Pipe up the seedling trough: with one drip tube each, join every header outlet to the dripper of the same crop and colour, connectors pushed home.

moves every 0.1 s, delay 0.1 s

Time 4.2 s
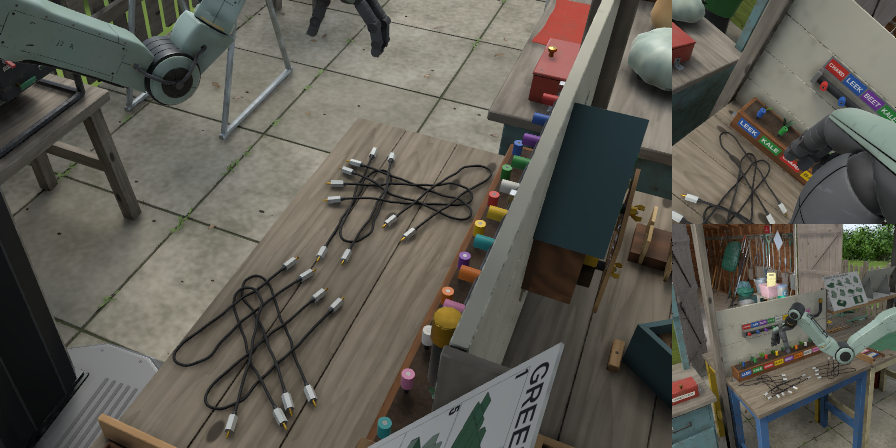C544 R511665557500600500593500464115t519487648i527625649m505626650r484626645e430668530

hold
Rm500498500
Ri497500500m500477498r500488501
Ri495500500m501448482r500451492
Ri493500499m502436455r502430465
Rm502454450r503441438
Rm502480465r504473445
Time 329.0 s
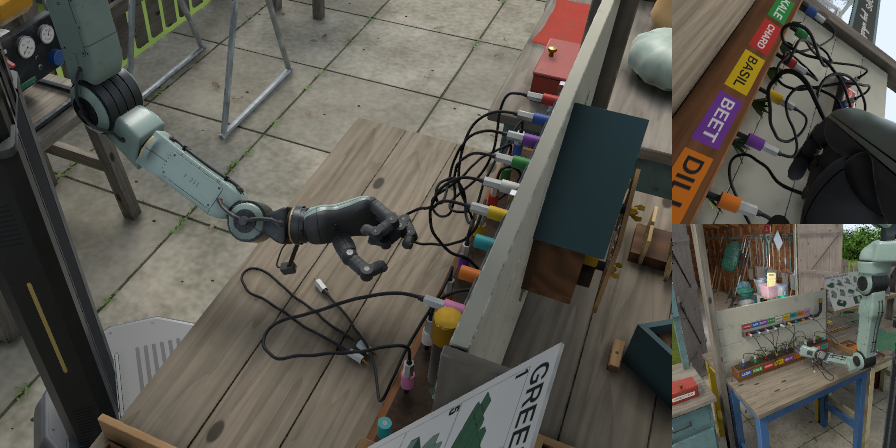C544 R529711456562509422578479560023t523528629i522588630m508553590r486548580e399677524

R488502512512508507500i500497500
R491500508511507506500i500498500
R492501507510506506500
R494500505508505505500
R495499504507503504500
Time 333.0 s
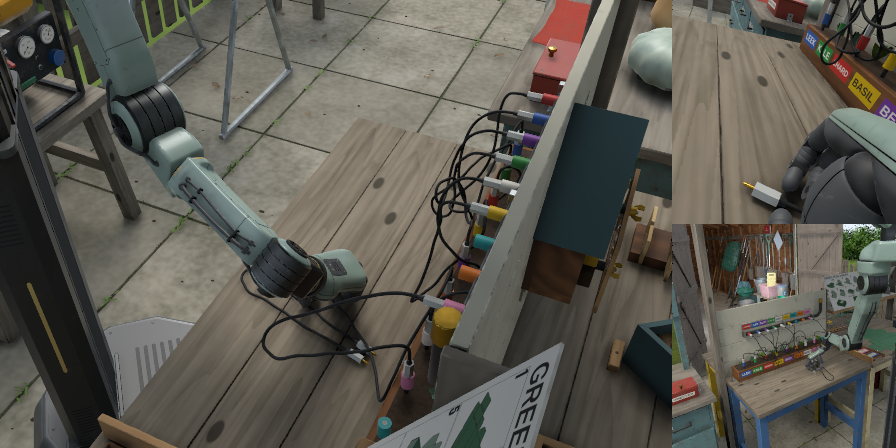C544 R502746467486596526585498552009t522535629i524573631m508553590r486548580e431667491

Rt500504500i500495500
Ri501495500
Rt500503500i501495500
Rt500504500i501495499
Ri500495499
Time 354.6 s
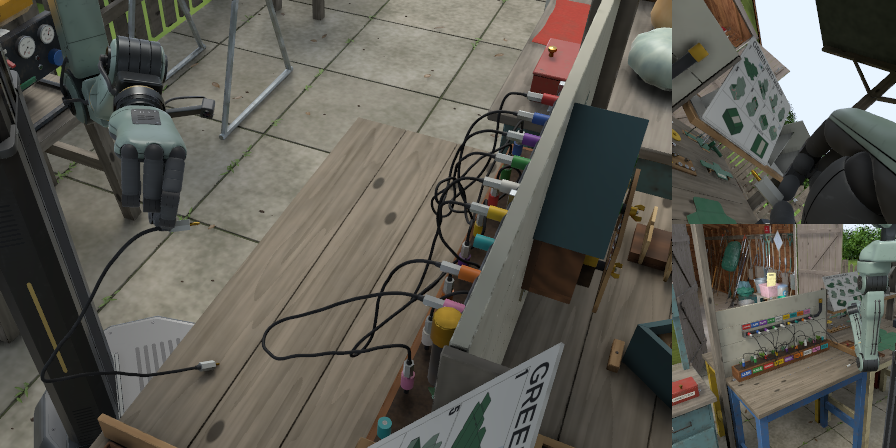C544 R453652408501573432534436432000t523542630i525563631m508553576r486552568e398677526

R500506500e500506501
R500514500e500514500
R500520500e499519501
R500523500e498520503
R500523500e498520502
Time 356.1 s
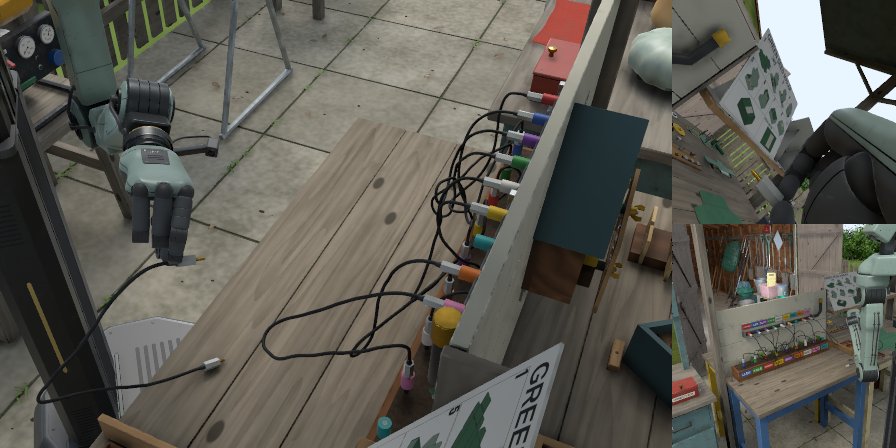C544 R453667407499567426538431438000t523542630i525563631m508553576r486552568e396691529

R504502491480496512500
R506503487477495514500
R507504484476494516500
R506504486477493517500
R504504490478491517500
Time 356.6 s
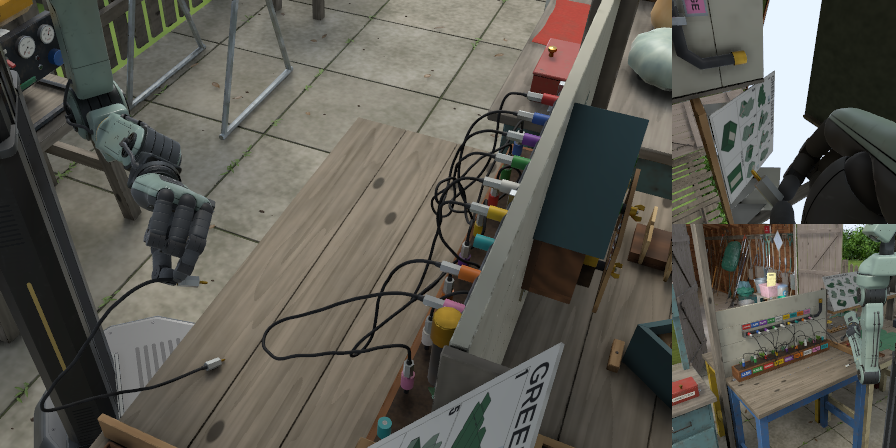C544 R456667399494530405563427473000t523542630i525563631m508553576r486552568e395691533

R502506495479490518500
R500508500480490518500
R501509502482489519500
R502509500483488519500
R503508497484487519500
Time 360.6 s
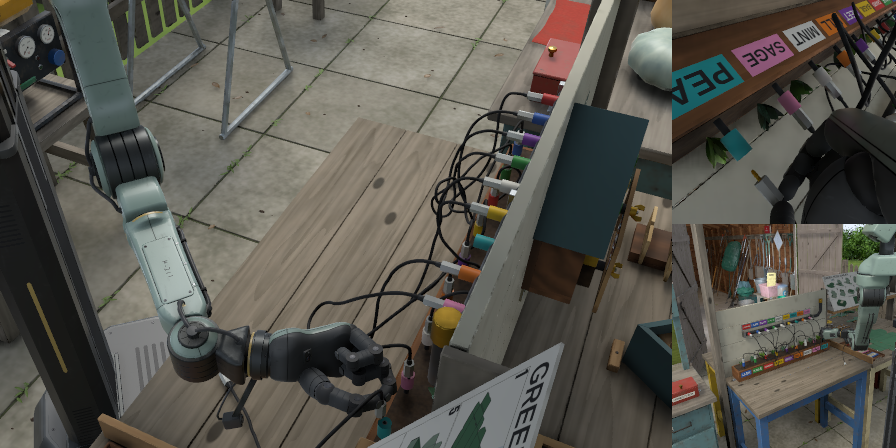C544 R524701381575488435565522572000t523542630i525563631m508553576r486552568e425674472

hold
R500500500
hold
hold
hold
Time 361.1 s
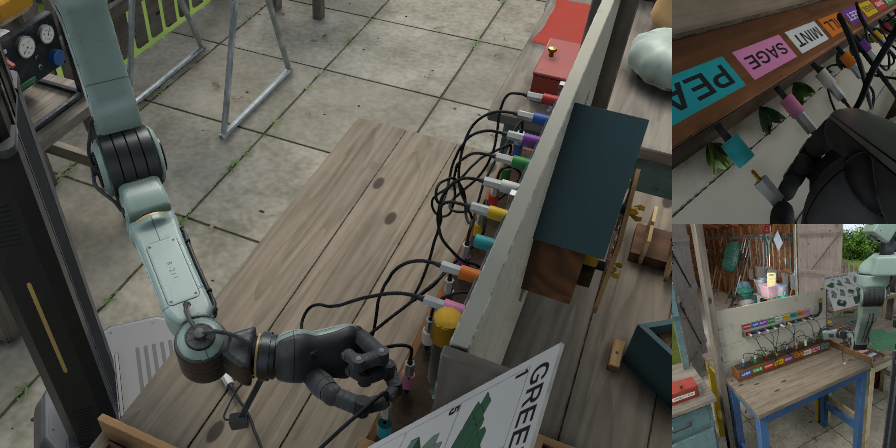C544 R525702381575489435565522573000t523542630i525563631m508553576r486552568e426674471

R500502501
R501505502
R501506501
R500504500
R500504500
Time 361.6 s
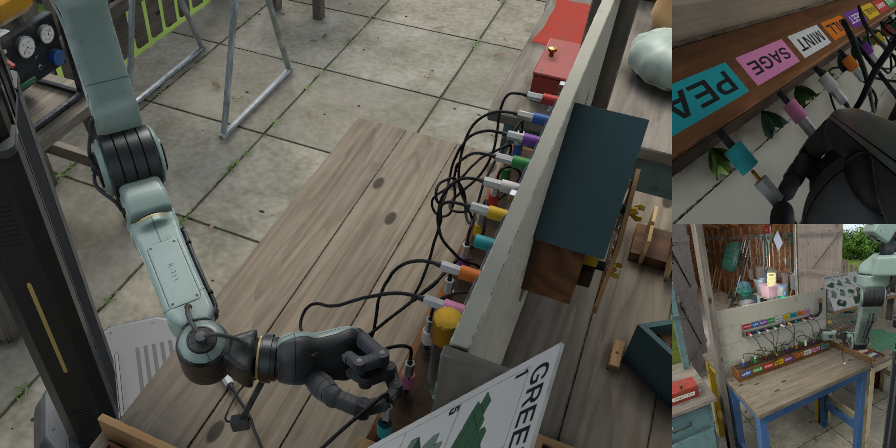C544 R525704382576489435565522573000t523542630i525563631m508553576r486552568e426674471

R500504500
R500506500
R498509500
R498511499
R498514499
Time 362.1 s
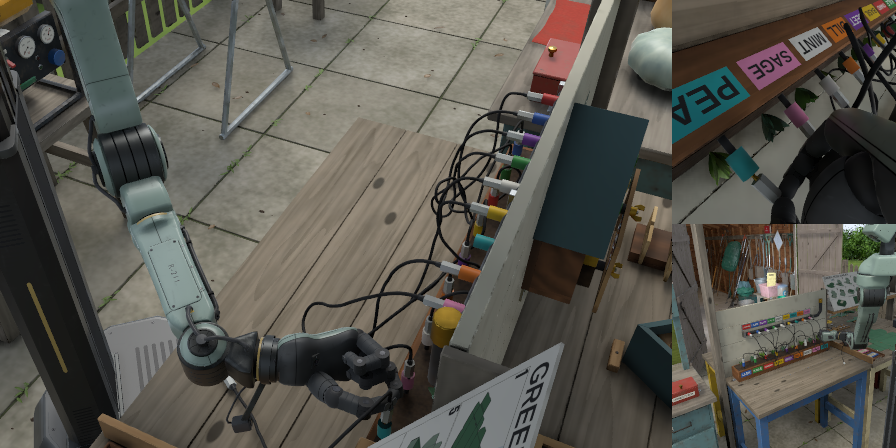C544 R525704382576488436565521573000t523545629i525563631m508553576r486552568e426673470

R498517500
R498519500
hold
R499518499
hold
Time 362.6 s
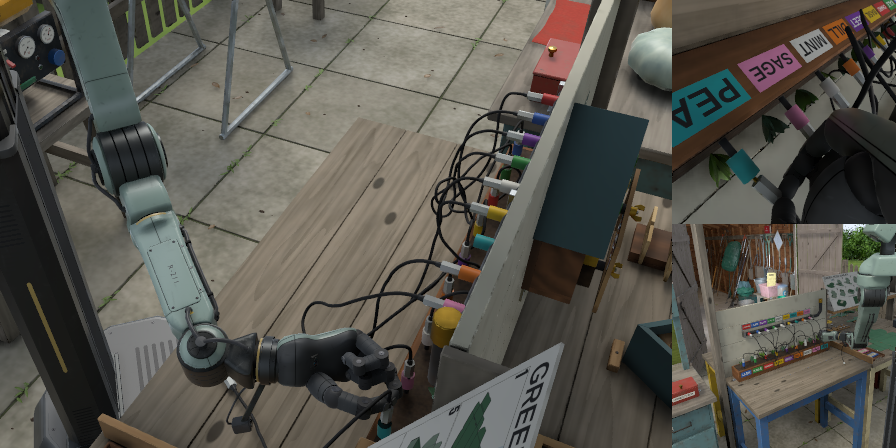C544 R525705383576487436565521573000t523545629i525563631m508553576r486552568e427672470

hold
R497514496
R496511494
R496511494
hold
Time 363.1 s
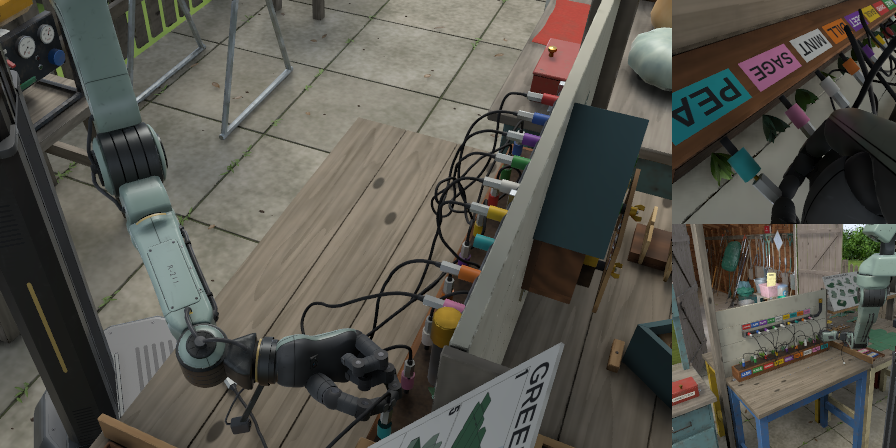C544 R525705382576488436565521573000t523545629i525563631m508553576r486552568e426673470

R497512496
R498514497
R498513497
R498514498
hold
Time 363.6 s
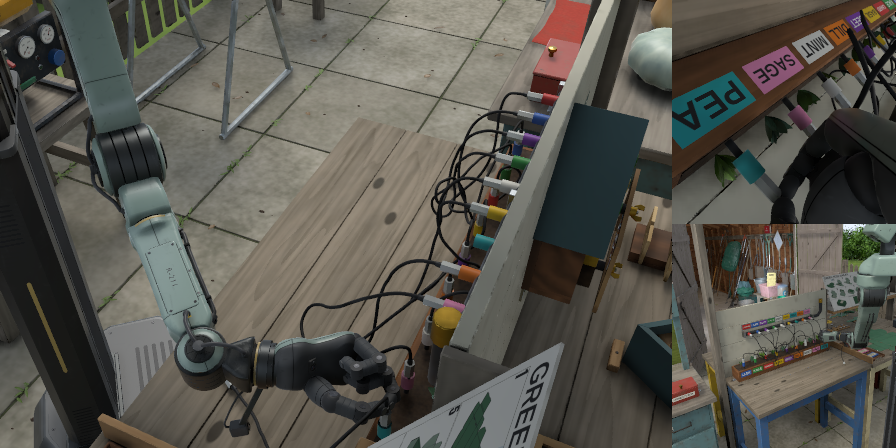C544 R524706382575488436565521573000t523545629i525563631m508553576r486552568e427672469

hold
R499508498500500501500t504528481i507472477m500501500
R500502499500500500500t502520487i504482485m500500502r500499502
R500499499t500500496i500503495m500499509r500497507
R498498500t499486499i498519499m500499507r500498508
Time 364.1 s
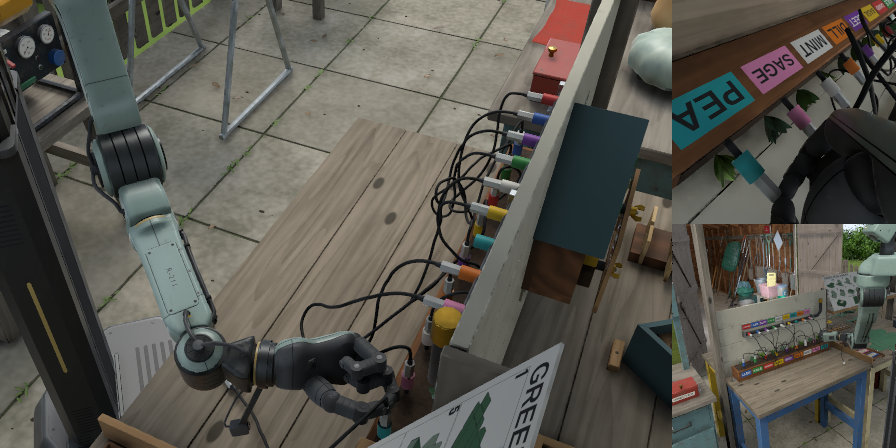C544 R524706381575488435566520573000t524545628i525564630m508553579r486550570e426673470

R492499505t498484500i497521500m500499510r500499507
R485499511t499484503i498518502r500499506
R477498516499500501500t499493501i499506500m500500505
R470498516500500503500
R459503507503499510500t500501500i500499500
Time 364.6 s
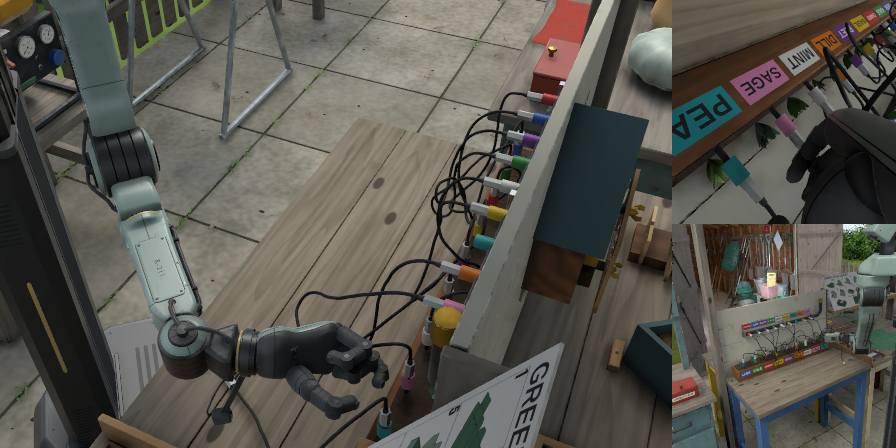C544 R514705387576490435565522573022t522528629i522585630m508552589r486548580e419680480

R451507497505497517500t500501500
R456511498511495520500
R466515505518494520500i500499500
R474515512524496519500
R480513517527499517500
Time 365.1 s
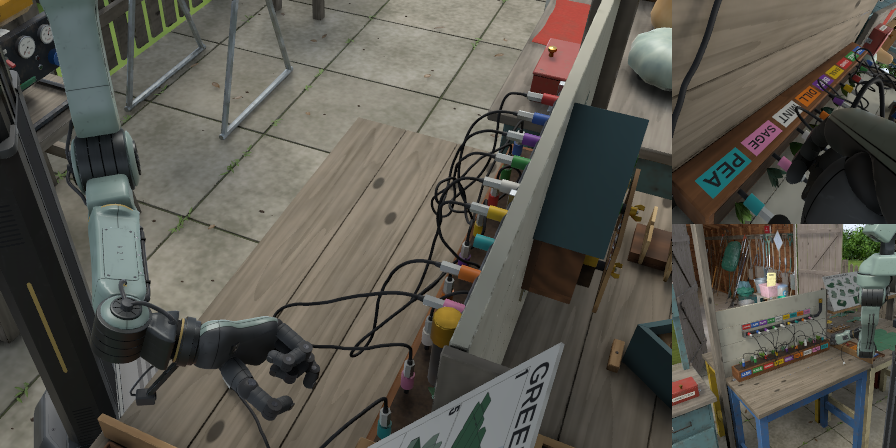C544 R493713391577533446550521584020t522529629i523584630m508552589r486548580e413681479

R481511518528502516500
R481510516528504517500
R481510514527506517500
R481510512526508518500
R481509512525510519500
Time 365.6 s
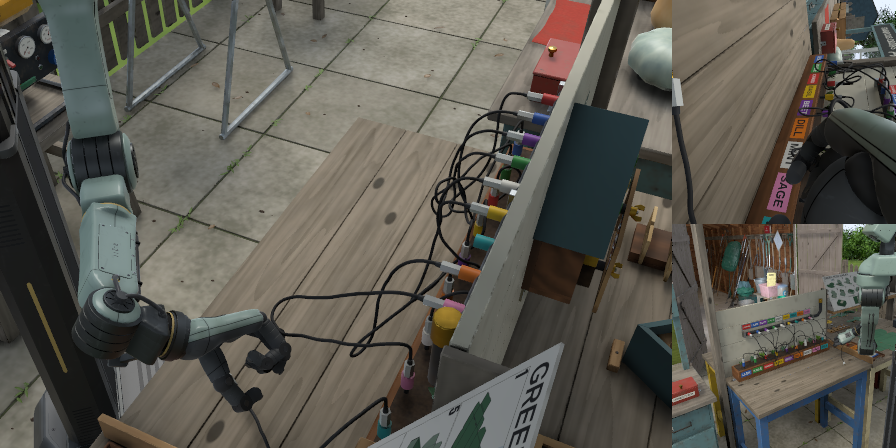C544 R481721400555577468556494583020t522529629i523584630m508552589r486548580e414678474

R482508512524511519500
R481509511522512519500
R481509511521513520500
R481509510520514521500
R482509509519514520500
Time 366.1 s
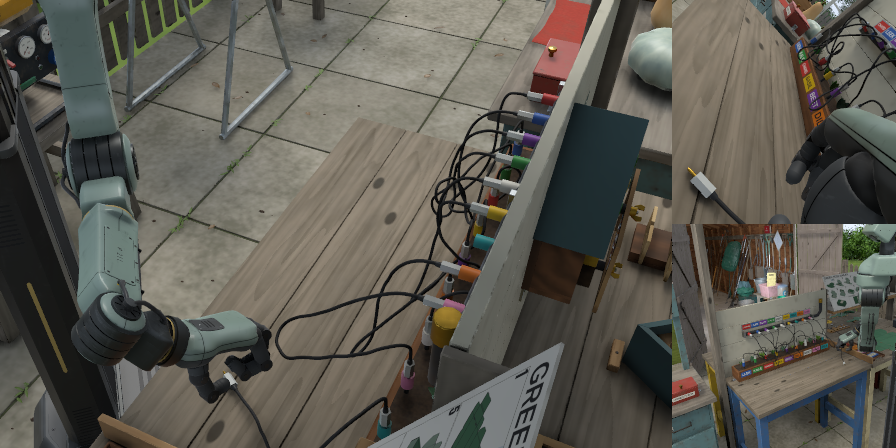C544 R469727408517599497578488561020t522529629i523584630m508552589r486548580e415675469

R484511509516513518500
R487512507512511516500
R491517505507507511500
R496520503503503505500
R499513501501501501500
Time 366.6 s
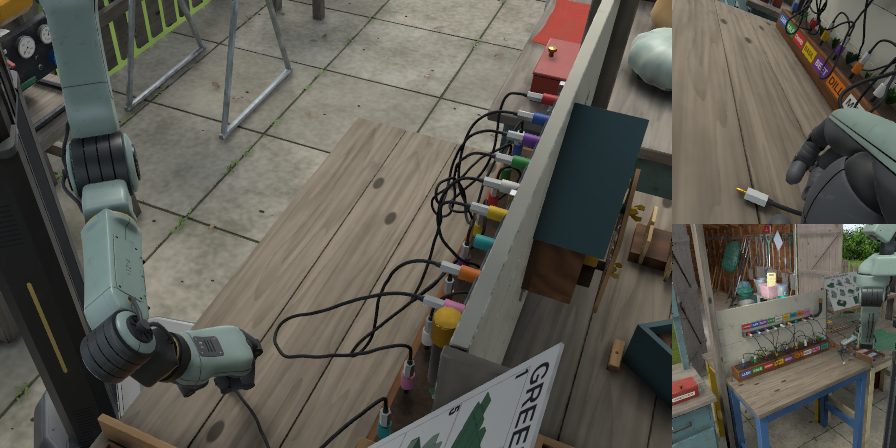C544 R462736412494598516589498545020t522529629i523584630m508552589r486548580e417673466

R499504500
hold
hold
hold
hold
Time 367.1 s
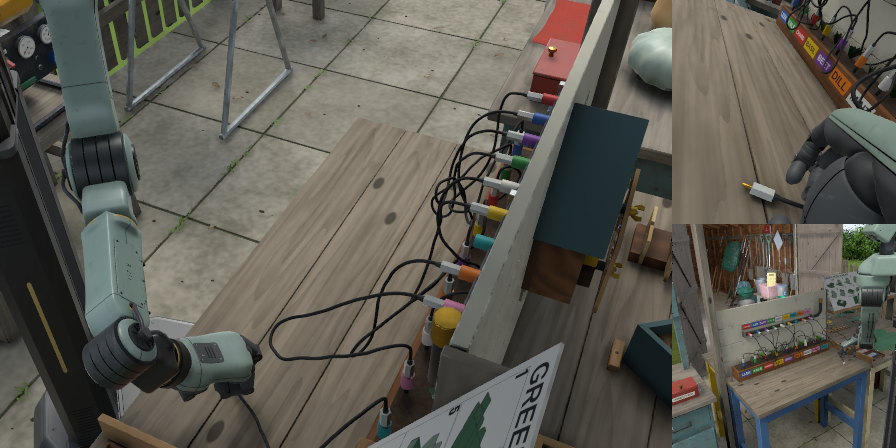C544 R461737412494598516589498545020t522529629i523584630m508552589r486548580e417673466

hold
hold
hold
hold
hold
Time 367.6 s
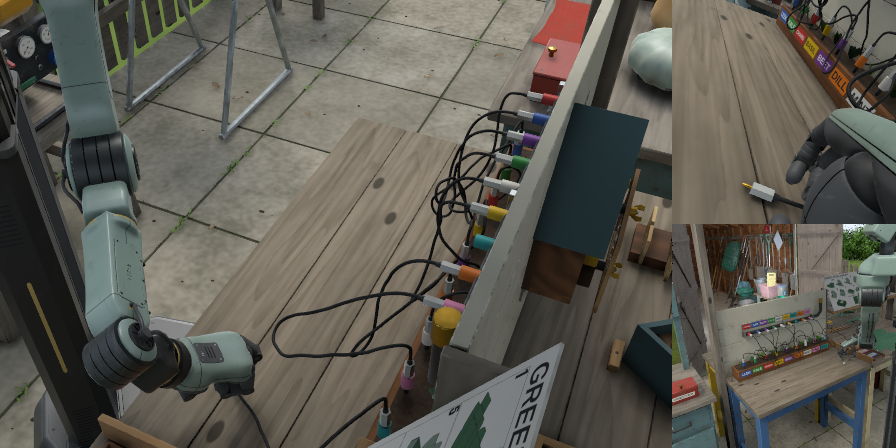C544 R461737412494598516589498545020t522529629i523584630m508552589r486548580e417673466

hold
R501501500
R504505502501498501500t500503500i500497500
R508510504502496501500t500504500i500496500
R509512504502495501500t500504500i500496500
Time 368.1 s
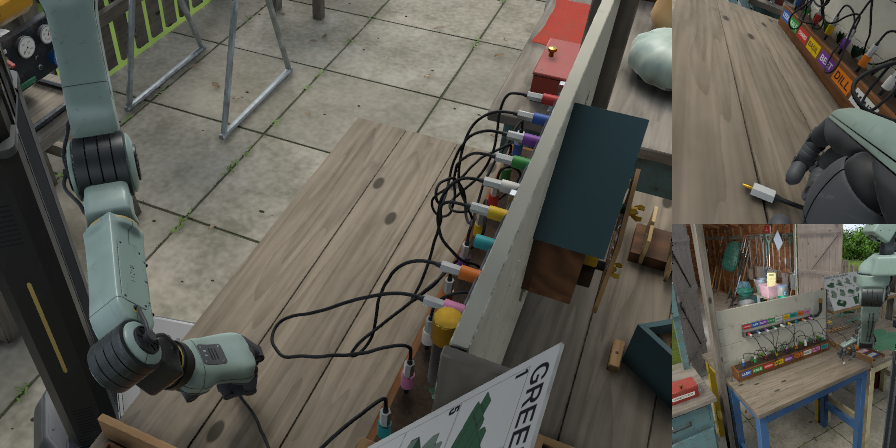C544 R463739413493598518588498548017t522531629i523581630m508552589r486548580e418672465

R508511504502495501500t500503500i500496500
R506510503501496501500i500496500
R504510503t500502500i500496500
R502509502500499500500t500502500i500496500
R501508500t500503500i500496500
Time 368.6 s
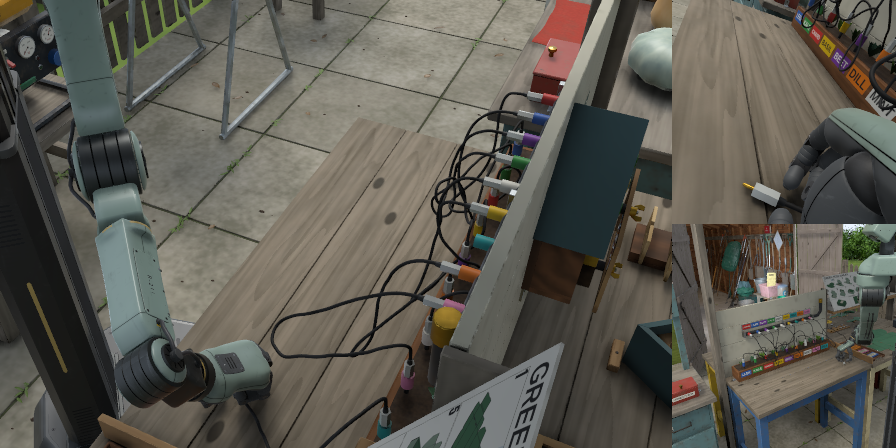C544 R466745415490598519585498553010t522535629i524576630m508552589r486548580e422668461

R500505500t500503500i500496500
R500503500t500503500i501495500
Rt500503500i501495500
Rt500503500i501495500
Rt500503500i500495500
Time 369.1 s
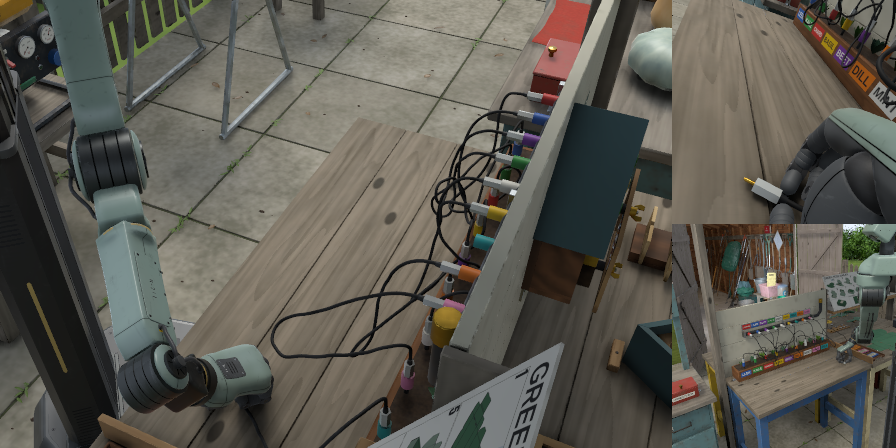C544 R466747414490598519585498553002t522540629i525568630m508552589r486548580e422668460

Rt500504500i500495500
Rt500504500i500495500
Rt500505500i500500501
Rt501506497i501495497r500500499
Rt502518490i503484489m500500497r500500497
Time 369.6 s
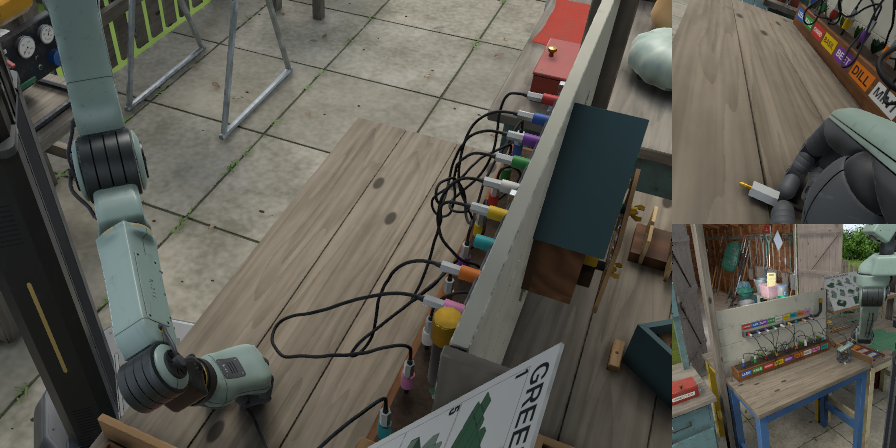C544 R466747414490598519585498553000t522543630i525565631m508552589r486548579e422668461

R500497501t504527482i506475481m500499496r500500496
R500493501t505528481i506474480
R500490500t504526483i505476482m500500496r500500497
R500488500t504523486i505479486m500500496r500500497
R500492500t503519489i504482489m500500496r500500497
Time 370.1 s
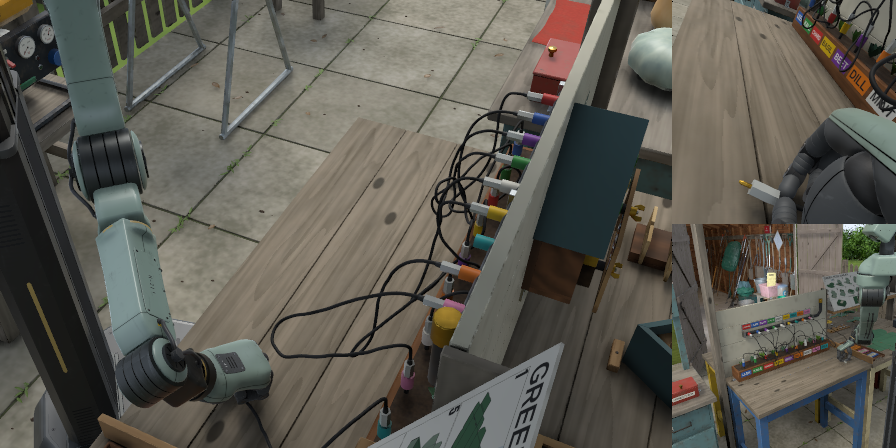C544 R466743414490598519585498553000t522545629i525562630m508552583r486548574e421669462

R499497500t502516491i503485491m500500496r500501497
Rt502513493i503488493m500500496r500501497
R500500500t502510495i502490495m500500496r500501497
R500500500499500500500t501508496i501492496m500501498r500501498
R500497501495501498500
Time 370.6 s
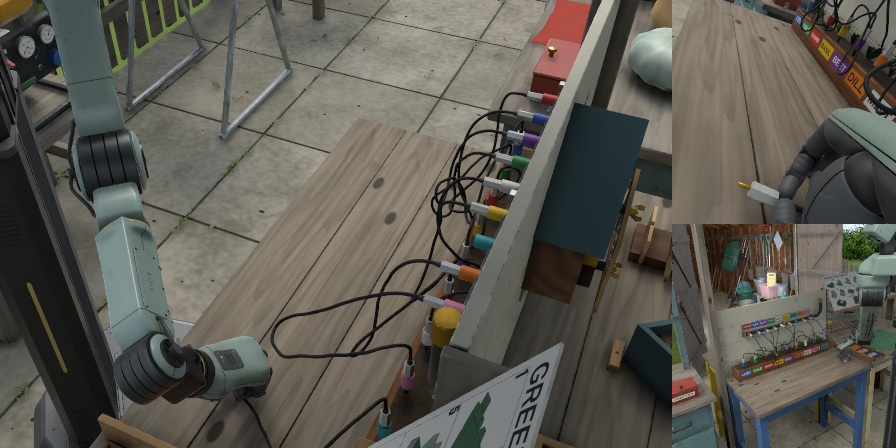C544 R466742414490598519585498553000t522544629i525563631m508552577r486550570e421669463

R499495502490501496500t502510495i502491494m500501502r500501501
R498495502488501495500i502490494
R498493502487502495500t502511494i502489493r500500501
R498490503486504494500t502512494
R497487504485505493500t502513493
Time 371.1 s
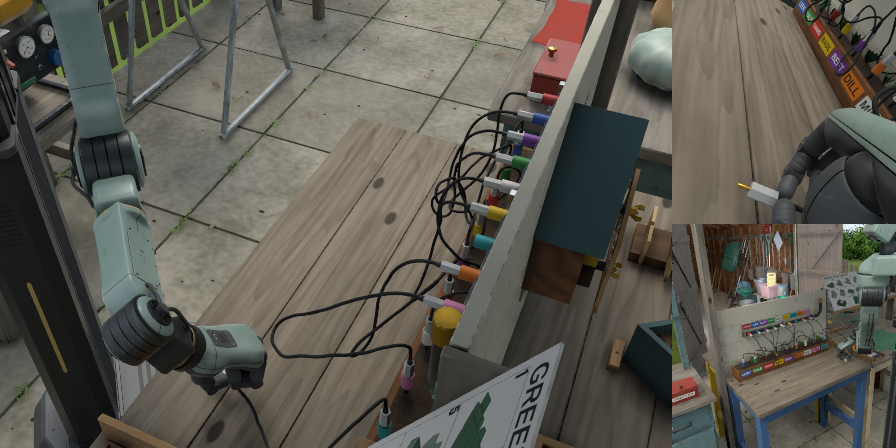C544 R466738414500600496587502549000t522544629i530562631m508553579r486550571e415680479

R496483504484506492500t501511494m500500501r500500501
R496479505484507490500t501508496i496493496m500500502
R496476506484508488500t500505497i495496497m500499503r500499502
R497472507482511486500m500499504r500499503
R498468509482513484500r500499503
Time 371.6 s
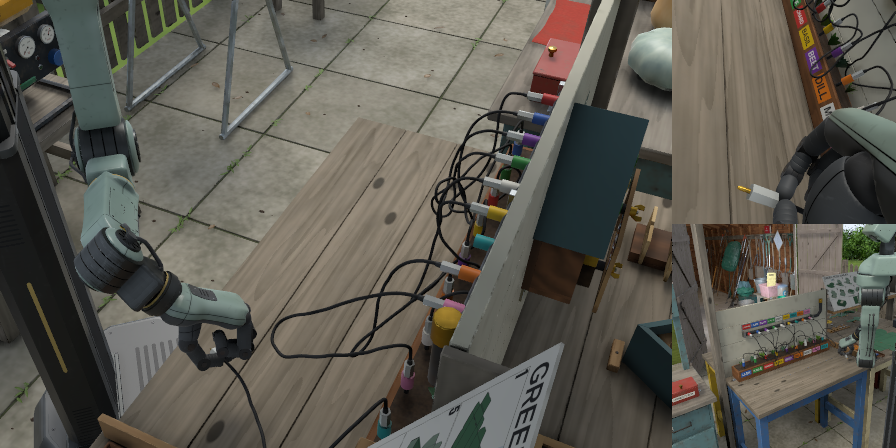C544 R464725416516592463594498535000t520544629i525562631m508552582r486550573e406689503

R501465511484515480500m500500503r500499503
R504464512486517476500
R508467509489517474500
R512470505492516474500
R518474497496515473500
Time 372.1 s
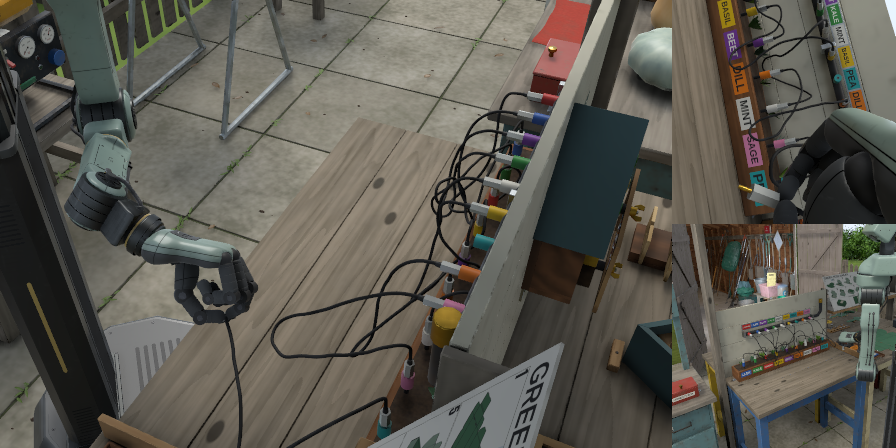C544 R468705420535569436592462510000t520544629i525562631m509552585r486549576e399691531

R525476489498514473500
R529477487500513473500
R528477491503513473500
R525478495504512474500
R520482499505510479500
